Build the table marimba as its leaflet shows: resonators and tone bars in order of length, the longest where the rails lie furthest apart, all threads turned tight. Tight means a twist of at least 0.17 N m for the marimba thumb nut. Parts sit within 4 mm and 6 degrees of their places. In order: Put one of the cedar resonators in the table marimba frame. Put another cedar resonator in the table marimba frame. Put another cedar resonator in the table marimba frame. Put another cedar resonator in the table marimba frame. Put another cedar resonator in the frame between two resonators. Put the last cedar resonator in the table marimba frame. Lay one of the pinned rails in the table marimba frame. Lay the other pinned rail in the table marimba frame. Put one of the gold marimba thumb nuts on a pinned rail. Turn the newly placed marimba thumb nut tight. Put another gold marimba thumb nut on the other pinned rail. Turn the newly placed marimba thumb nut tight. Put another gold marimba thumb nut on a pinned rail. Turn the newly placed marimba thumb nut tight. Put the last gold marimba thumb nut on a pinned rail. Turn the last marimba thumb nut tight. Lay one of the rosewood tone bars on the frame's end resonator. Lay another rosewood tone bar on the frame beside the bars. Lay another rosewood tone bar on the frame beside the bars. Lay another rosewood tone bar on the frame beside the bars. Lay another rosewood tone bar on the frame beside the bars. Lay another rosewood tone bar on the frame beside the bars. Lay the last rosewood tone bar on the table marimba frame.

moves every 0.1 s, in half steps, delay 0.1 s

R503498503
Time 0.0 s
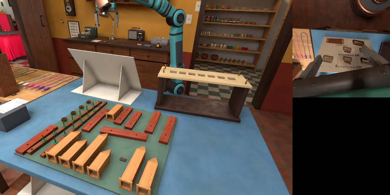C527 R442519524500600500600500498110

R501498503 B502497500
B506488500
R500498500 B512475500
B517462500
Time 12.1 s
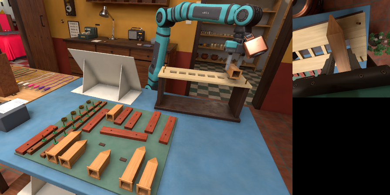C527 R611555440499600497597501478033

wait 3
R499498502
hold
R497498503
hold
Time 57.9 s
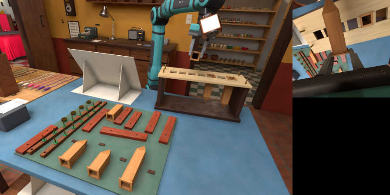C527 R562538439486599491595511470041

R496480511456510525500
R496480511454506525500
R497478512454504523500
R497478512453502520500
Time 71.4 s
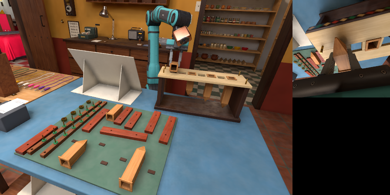C527 R543559459493594468598500478034

R499512502
R499508502
hold
hold
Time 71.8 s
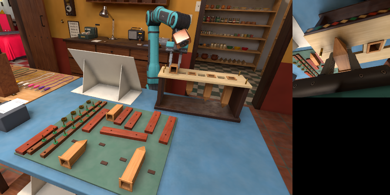C527 R543561459493594467598500478034

hold
R501498503500500500518
hold
hold
hold
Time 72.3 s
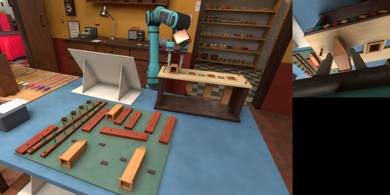C527 R543561459493594467598500478052

R498498499503500499500
R496496488514500497500
R492494471526500493500
R491494458538500491500
R489494453544500492500
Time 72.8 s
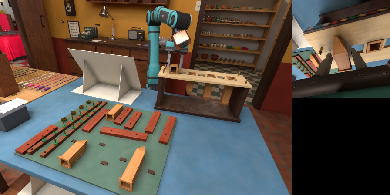C527 R543561457494596473598500478052

R490492453547500490500
R490490455544500492500
R491492464535500492500
R492494476526500495500
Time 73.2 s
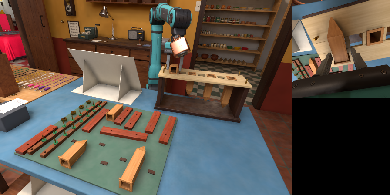C527 R541560449500600498598500478052

R495496490514500497500
hold
R500498500
hold
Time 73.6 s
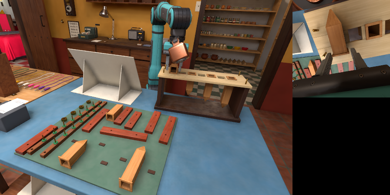C527 R540559446502600509598500478052

R500498500500500500494
hold
hold
R499498502500500500494
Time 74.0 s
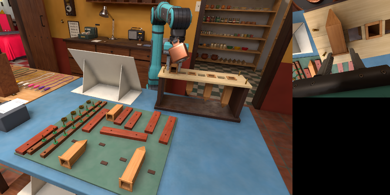C527 R540559446502600509598500478046

hold
R499498502500500500494
hold
hold
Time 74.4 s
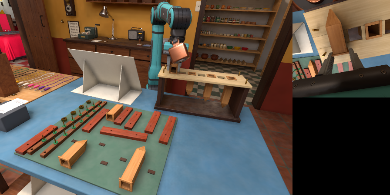C527 R540559446502600509598500478041

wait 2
R501470503497500501500
R499446504494502504500
R498430506486506514500
R495436507476510523500
R495452507469512529500
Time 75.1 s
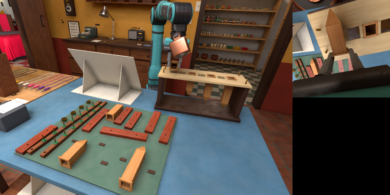C527 R540553446500600506597501477041

R493464508464512531500
R493472508460510530500
R493476508459508527500
R494478509457508526500
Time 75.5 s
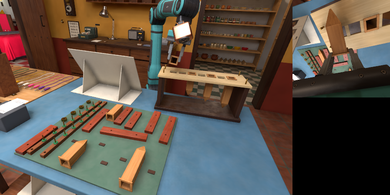C527 R539547447483598489594513469041

R494478509458506524500
R497478507456504524500
R497476507455502521500
R497476507454500518500
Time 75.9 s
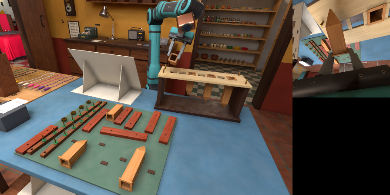C527 R538544448469589468591518462041

R499476508453498516500
R501476509453496516500
R505476510452494513500
R506476511453492511500
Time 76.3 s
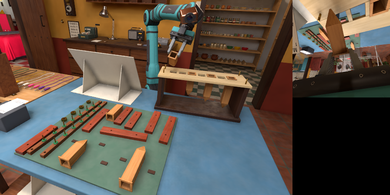C527 R538540449461574446589517458041

R506476511453490510500
R506478511454486508500
R507478514452484507500
R509480514453482505500
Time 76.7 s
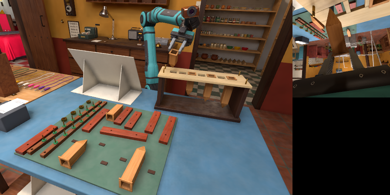C527 R539536450460555427590511458041

R510480517454480503500
R510482517456476502500
R510488519458476503500
R510504519465476501500
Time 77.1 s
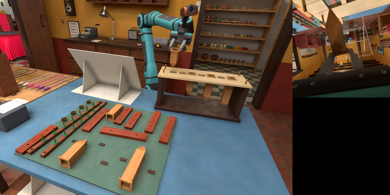C527 R541533452467533411594504466041

R510520517473480502500
R506524511485486500500
hold
hold
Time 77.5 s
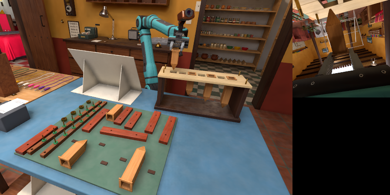C527 R542535455477516404597500477041

R502500501
hold
hold
hold
R500522500
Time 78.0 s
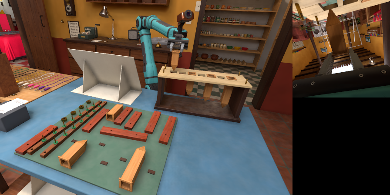C527 R542536455479516404598500478041

R500546500
R500568500
R500576500
R500586500
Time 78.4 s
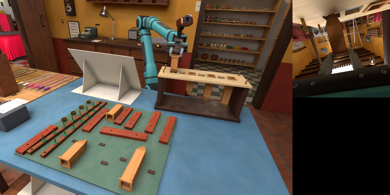C527 R542543455479515404598500478041

R501592503
R501584503
R501568503
R500542500
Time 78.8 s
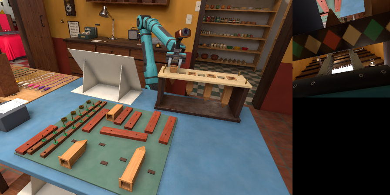C527 R542557455479515404598500478041

hold
hold
hold
hold
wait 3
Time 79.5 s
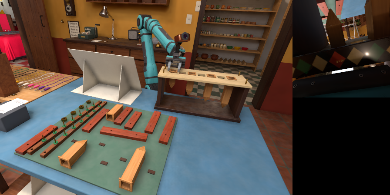C527 R542561455479516404598500478041

hold
R500498500500500500510
R500498500500500500507
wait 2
R500484500
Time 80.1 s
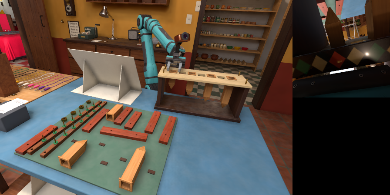C527 R542561454479516404598500478048

R501458498
R494428487502504501500
R485404468508510501500
R474408440514516501495
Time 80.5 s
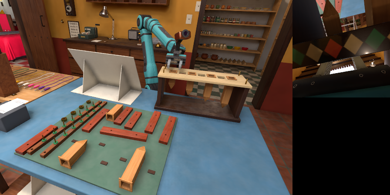C527 R542556454478516404598500478048

R462428410521522502500
R456460388525526501500
R450484375530526501500
R449504372534526501500
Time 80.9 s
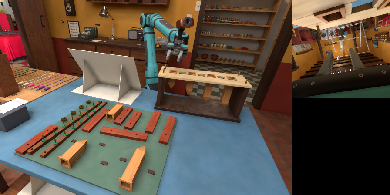C527 R537544442468526409595503468043

R449518372535522499500
R449532372535520499500
R450540375536518497500
R451546378535514494500
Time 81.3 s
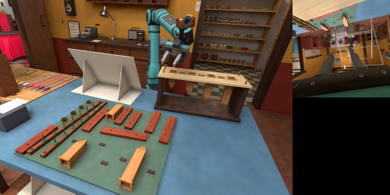C527 R528546420457543420590510457043

R453550380535512492500
R454554383534508490500
R456558384533506487500
R457562384531504486500
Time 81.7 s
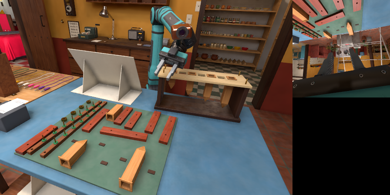C527 R521554400454560434587516453043

R457564384530502484500
R459566385528498483500
R459566385526496482500
R461566386524494482500
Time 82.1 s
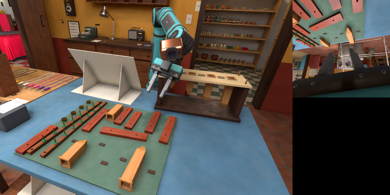C527 R514565381459574447588516455043

R461566386521492478500
R464568385520490478500
R465572387516488476500
R467580392513488477500
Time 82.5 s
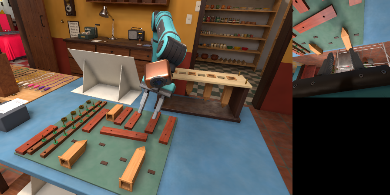C527 R507576362470585456591512460043

R470592402511488478500
R475596421507490481500
R483592446503492486500
R490570470
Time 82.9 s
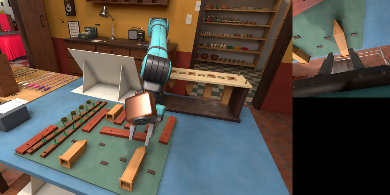C527 R502591346484591462594503467043

R495540490
hold
R502502501
hold
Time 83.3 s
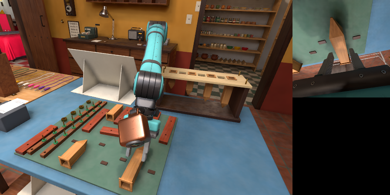C527 R501600342487591462595500469043

hold
R501510503
R501522503
R501534503
R502536501
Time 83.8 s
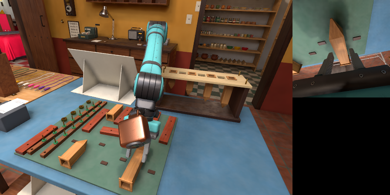C527 R501602342487591461595500469043

R501530503
R501522503
R499512502
hold
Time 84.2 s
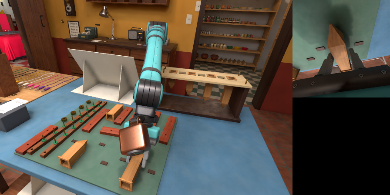C527 R501607342487591461595500469043

hold
R501498503500498500494
R501498503
R501498503500500500494
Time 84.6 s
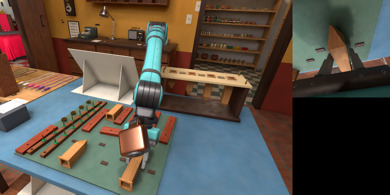C527 R501608342487591461595500469038

hold
R502498501500500500494
hold
hold
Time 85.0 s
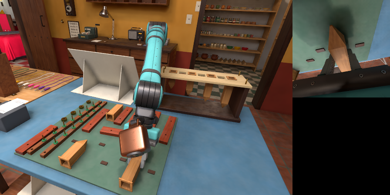C527 R501608342488591461595500469034

hold
R504472506
R510444513
R528414533
R548402553500498500500
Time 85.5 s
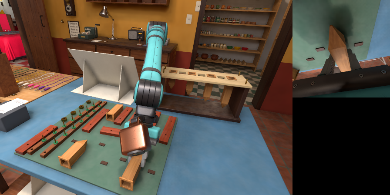C527 R502606342488592462595500469034

R566402571
R575408581500498500500
R580414585500498500500
R584418587500496500500
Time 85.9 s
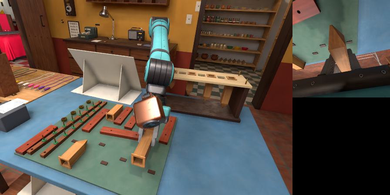C527 R511591352488591461595500470034

R586420588
R588424588502496501500
R590426589
R589430591
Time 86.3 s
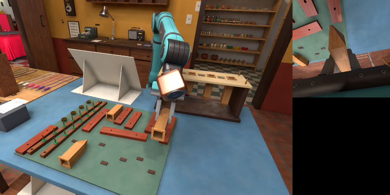C527 R525578365488591461596500472034

R591434592501496498500
R592436594
R593442597
R593444597500498500500
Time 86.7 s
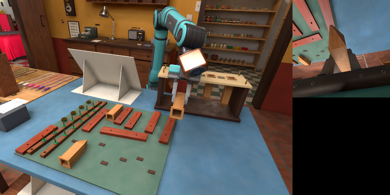C527 R539567380489591461596500474034

R595450598500498500500
R594454599500496500500
R593458601
R593464603
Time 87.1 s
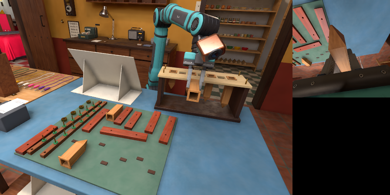C527 R555559395489591460597501475034

R592468605498498499500
R593472608
R593478608498498499500
R593482608
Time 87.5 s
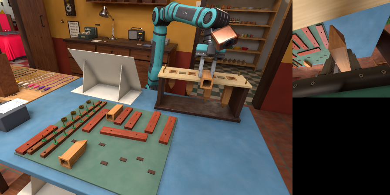C527 R570554412489591460597501476034

R594488606500496500500
R596492606
R596500606498496499500
R594508604
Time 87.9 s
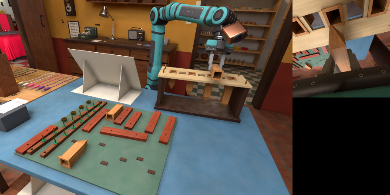C527 R586552429490590458597501477034

R580522587
R560532567
R535528537
R516516519
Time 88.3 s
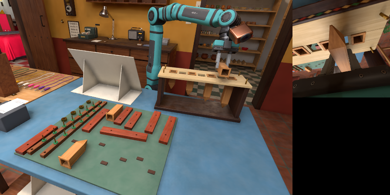C527 R600555443490590457598501478034

hold
R500500504
hold
hold
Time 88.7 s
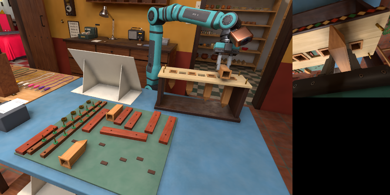C527 R602557446490590458598500478034

hold
hold
R497496503
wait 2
R497504503
R497512503
R497518503
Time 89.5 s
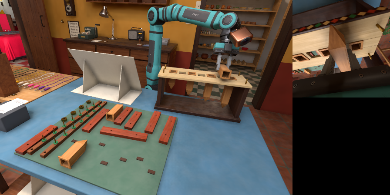C527 R602557446490590458598500478034

R497516501
R497512501
hold
hold
